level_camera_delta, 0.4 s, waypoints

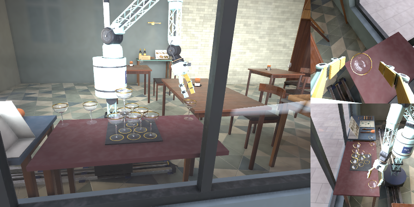R 266 374 1393, 37 90 -22, -50 -1 -87, 130. Base. Camera 1340, 1 31 95, 100 -3 0

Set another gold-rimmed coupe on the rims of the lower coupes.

R512565493500499499500 B500500500
